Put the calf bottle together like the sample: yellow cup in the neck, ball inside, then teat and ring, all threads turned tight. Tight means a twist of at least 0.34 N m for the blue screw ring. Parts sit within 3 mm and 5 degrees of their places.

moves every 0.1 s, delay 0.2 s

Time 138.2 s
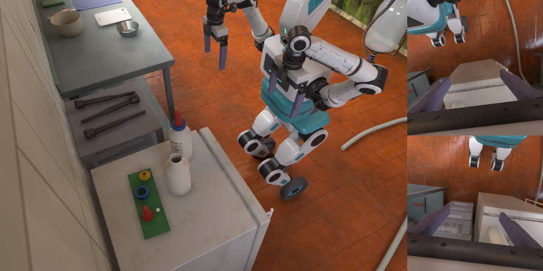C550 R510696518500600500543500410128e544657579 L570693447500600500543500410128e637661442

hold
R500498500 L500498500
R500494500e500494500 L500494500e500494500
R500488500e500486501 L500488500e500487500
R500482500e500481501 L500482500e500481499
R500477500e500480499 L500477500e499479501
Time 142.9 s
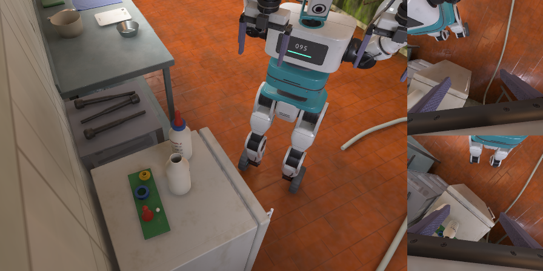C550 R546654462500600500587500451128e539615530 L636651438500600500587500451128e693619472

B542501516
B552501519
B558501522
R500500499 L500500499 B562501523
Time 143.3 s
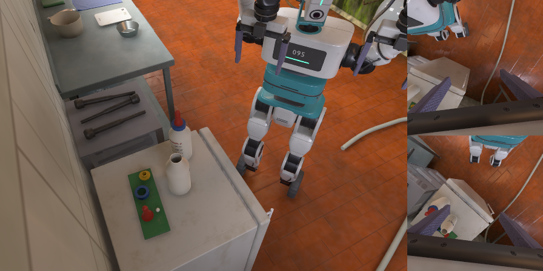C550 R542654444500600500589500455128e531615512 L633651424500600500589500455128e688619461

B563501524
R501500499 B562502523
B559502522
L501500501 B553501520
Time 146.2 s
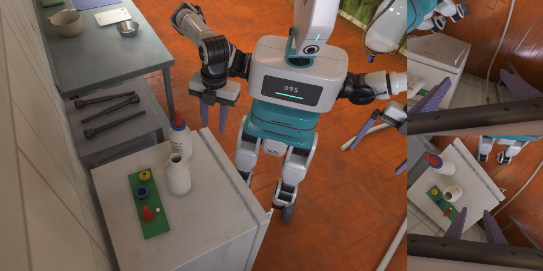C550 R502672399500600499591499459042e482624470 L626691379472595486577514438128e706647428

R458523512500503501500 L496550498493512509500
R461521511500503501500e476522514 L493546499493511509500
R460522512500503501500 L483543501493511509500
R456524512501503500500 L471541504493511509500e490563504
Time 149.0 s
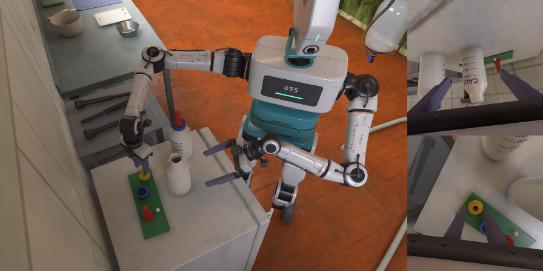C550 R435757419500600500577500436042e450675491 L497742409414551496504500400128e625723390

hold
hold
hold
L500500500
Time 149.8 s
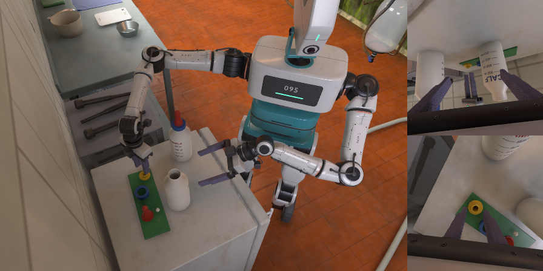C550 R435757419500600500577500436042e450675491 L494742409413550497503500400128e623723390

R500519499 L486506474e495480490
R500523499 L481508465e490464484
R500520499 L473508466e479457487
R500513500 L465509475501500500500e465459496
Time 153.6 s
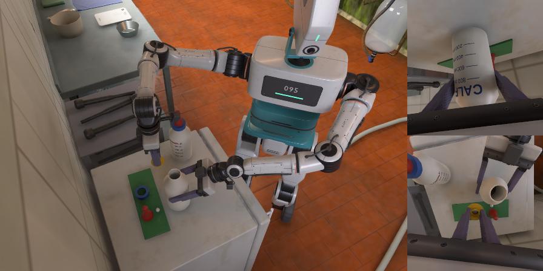C550 R459715401500600500506500400023e456657475 L467749391413550497503500400091e599697391

R518471487500519500500
R516477488500519500500
R514484490500520500500
R512492491500520500500
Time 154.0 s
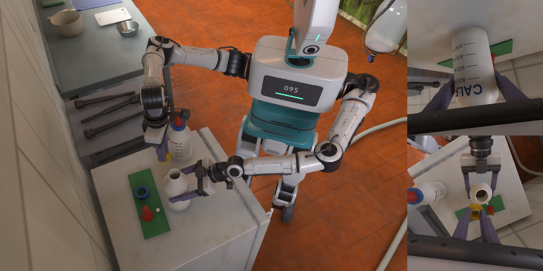C550 R467702395500600500477500403023e462650469 L467749391413550497503500400091e599697391

R510500492499519499500
R508509494499519500500
R506517496500518500500
R504524497500517500500
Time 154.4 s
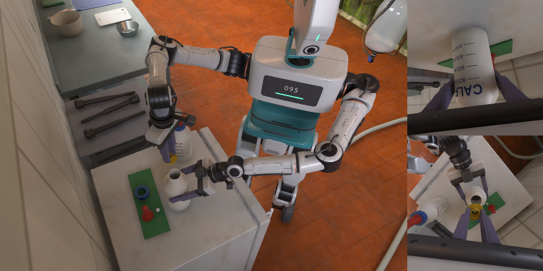C550 R472702392500600500450500414023e464648466 L467749391413550497503500400091e599697391

R503526498500515500500e497505501
R501522500500511500500e497504502
R500514500500506499500e498503502
R500506500
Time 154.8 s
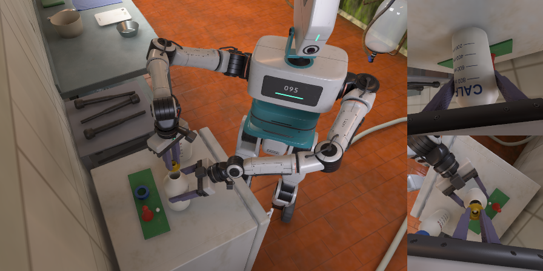C550 R473712391500600500432500427023e463650465 L467749391413550497503500400091e599697391

R500501500499501500500
hold
hold
R499507500
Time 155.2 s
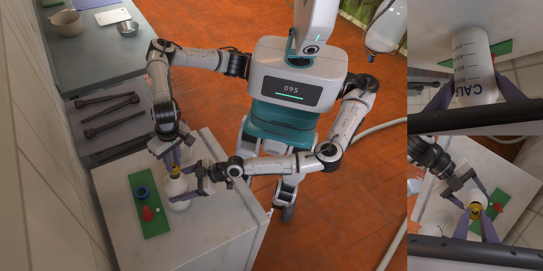C550 R473713391500600499430500428023e462651466 L467749391413550497503500400091e599697391

R499515500501500500500
R499518500
R500517499
R500514500
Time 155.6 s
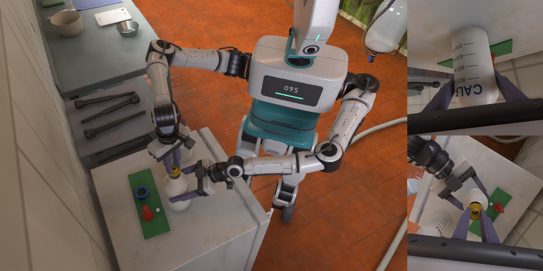C550 R473718391500600500430501428023e462653465 L467749391413550497503500400091e599697391

R500510500
R500506500
hold
hold
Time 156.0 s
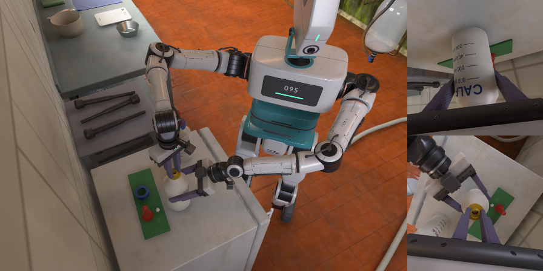C550 R473723391500600500430500428023e461654465 L467749391413550497503500400091e599697391

R500500500
hold
hold
hold
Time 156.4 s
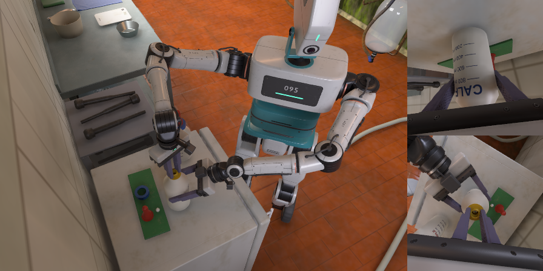C550 R473723391500600500430500428024e461654465 L467749391413550497503500400091e599697391

R500500500500500500510
R500500500500500500508
hold
hold
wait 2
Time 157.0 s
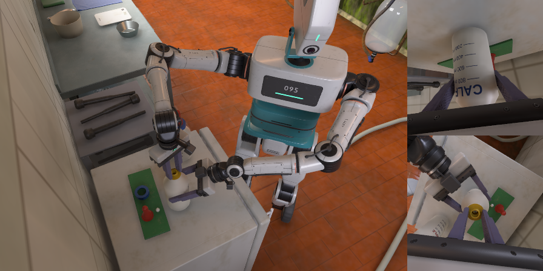C550 R473723391500600500430500428034e461654465 L467749391413550497503500400091e599697391

R500496500
R500486500500498500500
R498479499500495500500
R491479495500489500500
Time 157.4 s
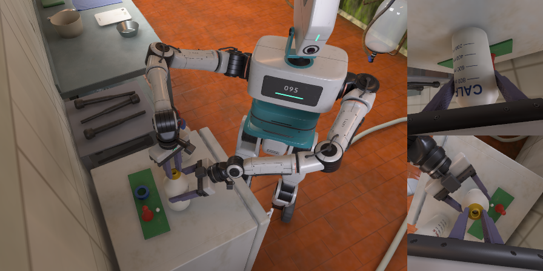C550 R473720391500600500431500428032e461654465 L467749391413550497503500400091e599697391

R485485490500484500500 L500499501
R481493488500482500500 L500496504
R480499487500482501500 L500495509
R479501487500482501500 L501497518
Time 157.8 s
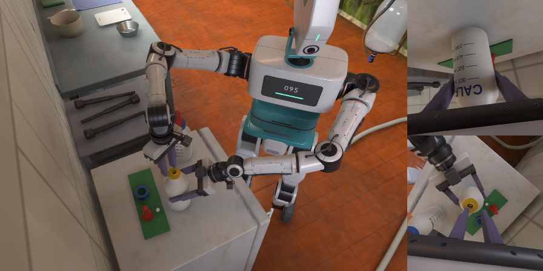C550 R467713388501600500448501415032e463653462 L467748392414550497503500400091e599697390

R481503488500481500500 L501499525
R482505489500481500500 L501499527
R483510489499481501500 L501499526
R486515491499481501500 L501500521
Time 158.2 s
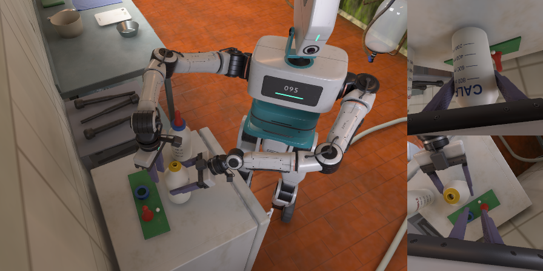C550 R459715382501600501473501404032e465656456 L468747401414550497503500400091e599702391

R489522493500481500500 L500501515
R493531495500481500500 L500504508
R496539497500481500500e496515499 L500504503
R498545499500482500500e496514501 L500503501
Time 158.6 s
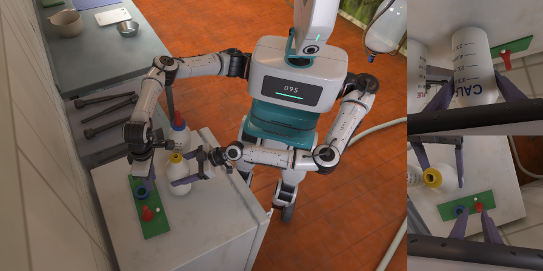C550 R454724379500600501502501400032e465661453 L468748408413550497503500400091e599705393

R500547500499482500500e494518501
R500548500499481500500e494522501
R500546500500482500500e497521500
R500543500500483500500e499519498
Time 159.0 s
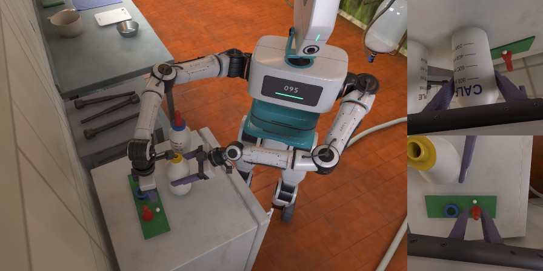C550 R453745379500600500530500405032e463669453 L468749408413550497503500400091e599705393

R501537500499486500500e499516497
R500526500499490500500
R500515500500494500500
hold
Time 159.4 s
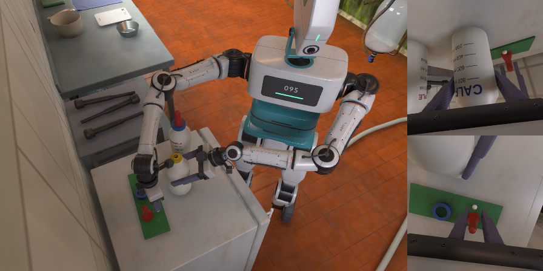C550 R453760379500600500549500413032e463676451 L468749408413550497503500400091e599705393

hold
hold
hold
R500510501
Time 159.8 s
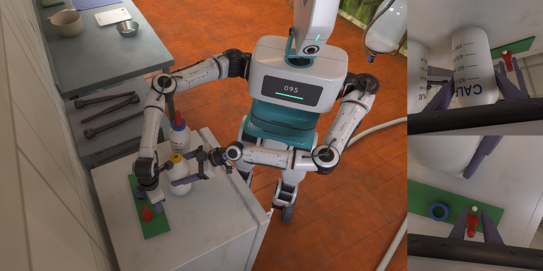C550 R453762379500600500551500414032e463677451 L468749408413550497503500400091e599705393

R500519502
R499521502
R499516500
R500509500
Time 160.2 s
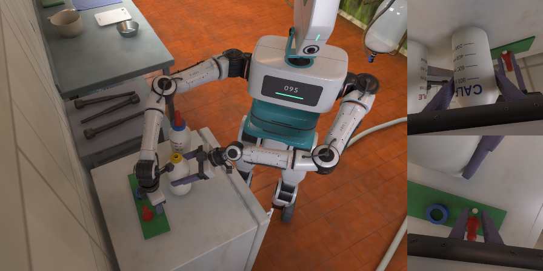C550 R453768379500600500551500414032e463680451 L468749408413550497503500400091e599705393

hold
hold
hold
R500500500500500501479
hold
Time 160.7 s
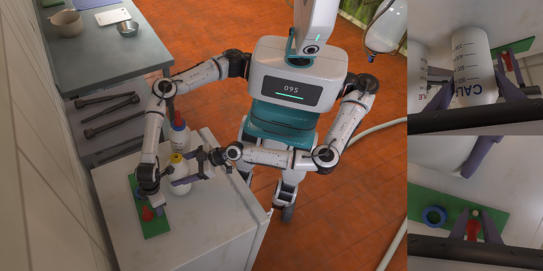C550 R453770379500600500551500414032e463681450 L468749408413550497503500400091e599705393

hold
hold
hold
hold
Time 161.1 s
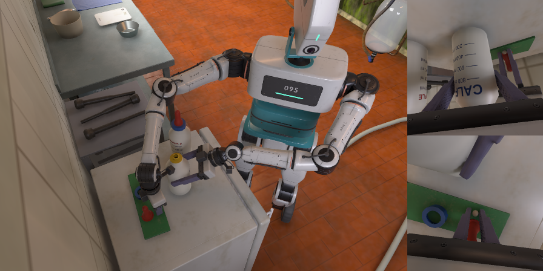C550 R453770379500600500551501414014e463681450 L468749408413550497503500400091e599705393

R500494500
R500485500
R501472500
R502459502
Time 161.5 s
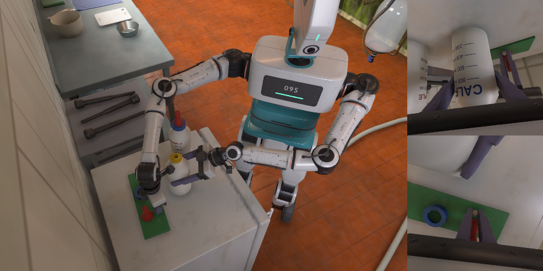C550 R453767379499600500551500414014e463679451 L468749408413550497503500400091e599705393

R504451505
R506450508
R508452513e496475516
R511454517
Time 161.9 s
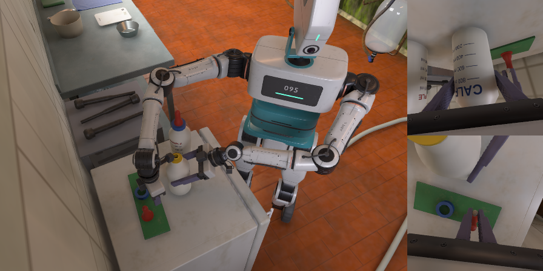C550 R455748381499600500551500414014e461671456 L468749408413550497503500400091e599705393

R515456521
R518459525
R520463529
R522467532
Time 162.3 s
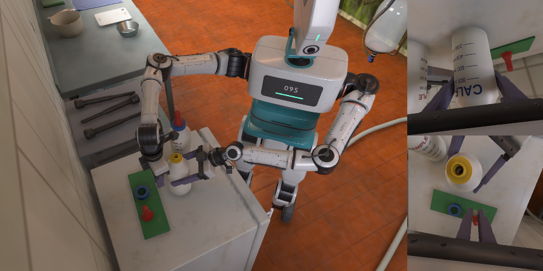C550 R461728390499600500551500414014e458662466 L468749408413550497503500400091e599705393

R522470532
R521474530e497491523
R518483524
R512493516
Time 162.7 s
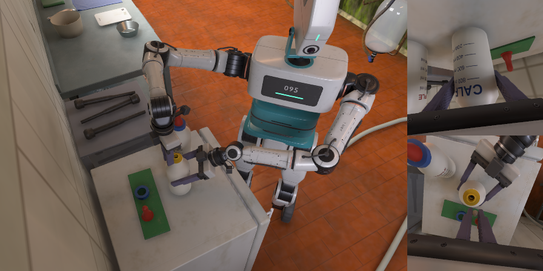C550 R470715404499600499551500414014e456658477 L468749408413550497503500400091e599705393

R506500508
R502501503500500499500
hold
hold
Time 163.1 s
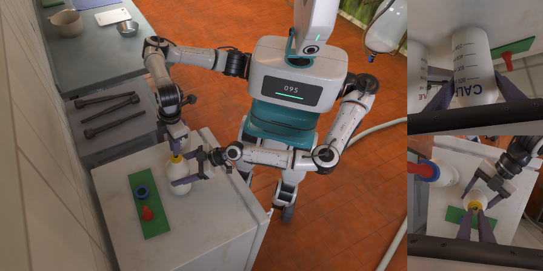C550 R473713408500600500551500414014e455657480 L468749408413550497503500400091e599705393

hold
R500508499
R499516499
R499516500
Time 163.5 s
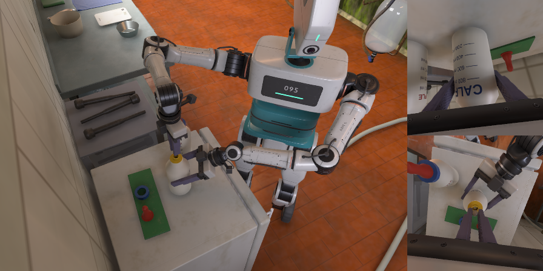C550 R473714408500600500551500414014e455658480 L468749408413550497503500400091e599705393

R500512500
R500507500
hold
R500500500
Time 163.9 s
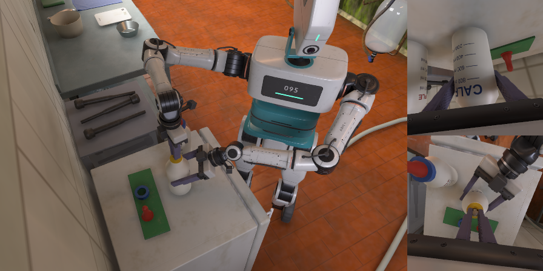C550 R473720408500600500551500414014e454660480 L468749408413550497503500400091e599705393

hold
R500500500500500500525
hold
hold
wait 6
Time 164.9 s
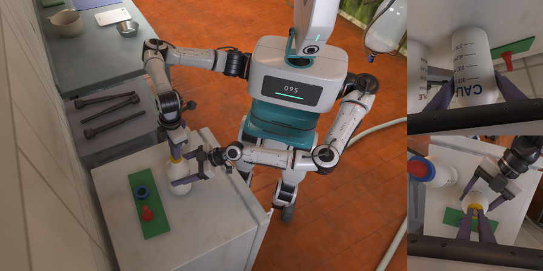C550 R473720408500600500551500414035e454660481 L468749408413550497503500400091e599705393

hold
R499499499
R496496495
R491495489
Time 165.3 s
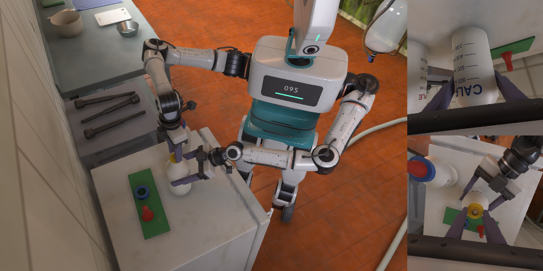C550 R473720408500600500551500414039e454660480 L468749408413550497503500400091e599705393

R483504479500499500500
R474514469500498500500
R470519464500498500500e508502470
R470519464500498501500e510503468
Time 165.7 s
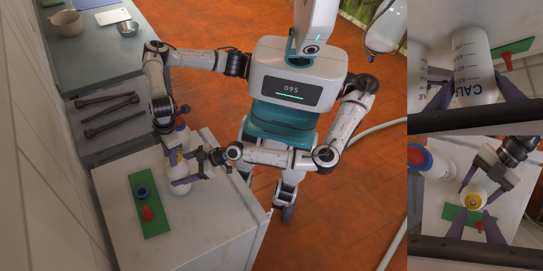C550 R466721399500600500552500415039e456660473 L468749408413550497503500400091e599705393

R470519464499498501500e511508466
R470520464499497501500e514511464
R471523465e517514462
R474527469499498501500
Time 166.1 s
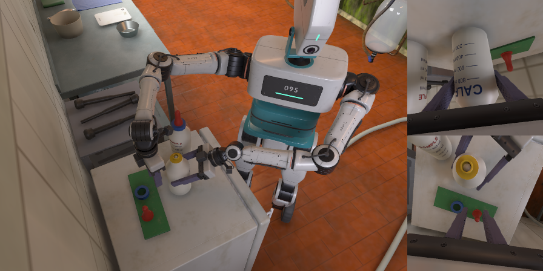C550 R453730384501600501555500417039e461663458 L468749408413550497503500400091e599705393

R481533478499498501500
R489535486499498501500
R495528493
R498518497499499500500
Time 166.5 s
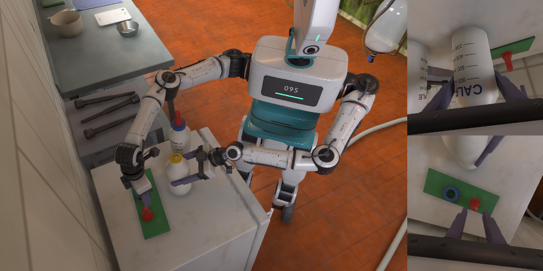C550 R445743374500600501558500418039e468672445 L468749408413550497503500400091e599705393

R500508499
R500502500
R500499500500500501500
hold
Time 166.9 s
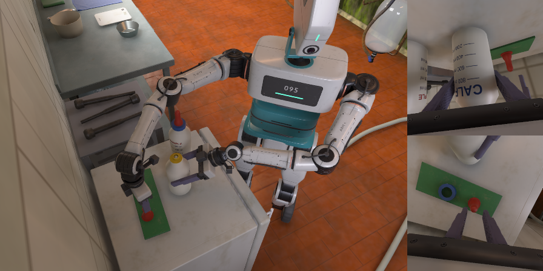C550 R444748373500600500558500419039e468675444 L468749408413550497503500400091e599705393

R500500500
R500502500
R499509501
R499517502
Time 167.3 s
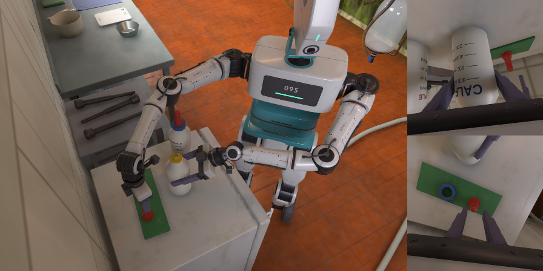C550 R444748373500600500558500419039e468674444 L468749408413550497503500400091e599705393

R499525502
R499528501
R499523500
R500515500
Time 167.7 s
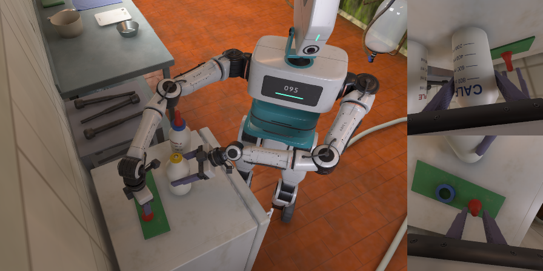C550 R444758374500600500558500419039e468679444 L468749408413550497503500400091e599705393

R500507500
R500502500
hold
hold
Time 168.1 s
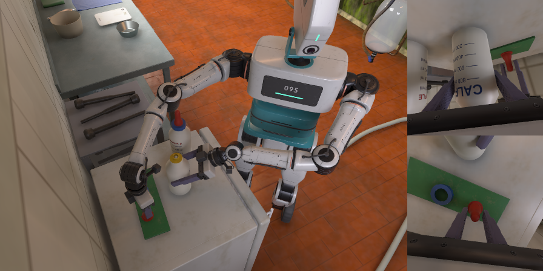C550 R444762374500600500558500419039e468681444 L468749408413550497503500400091e599705393

R500500500500500500474
hold
hold
hold
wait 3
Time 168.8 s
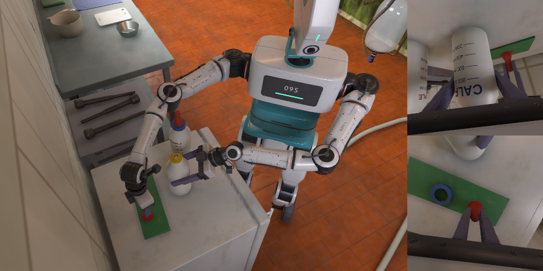C550 R444762374500600500558500419020e468681444 L468749408413550497503500400091e599705393

hold
hold
hold
R500488500
R500474500500500500509
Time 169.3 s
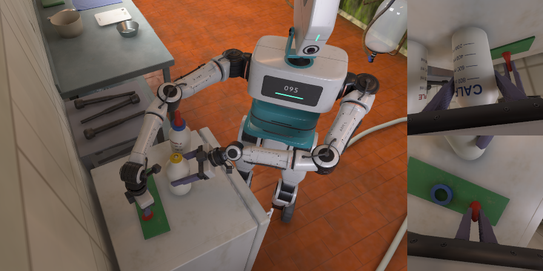C550 R444762374500600500558500419016e468681444 L468749408413550497503500400091e599705393

R502459503500499499500
R505450506500498499500
R509446510e493469516
R513448515501499500500
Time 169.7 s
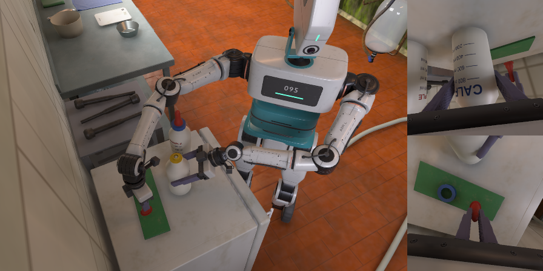C550 R445746375500600499560500420016e466673447 L468749408413550497503500400091e599705393

R517451521501498500500
R521455525501498499509
R525459529501498499500
R528463531
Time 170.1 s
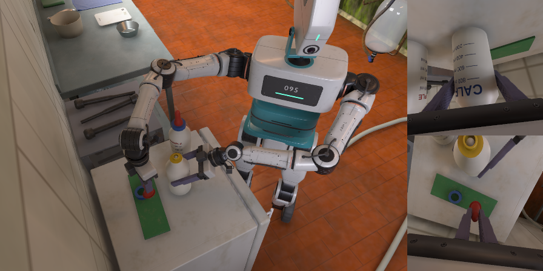C550 R452724383500600500561500421017e462661458 L468749408413550497503500400091e599705393

R529467534500498499509
R530470535e494488530
R530474535501498499500
R529480532
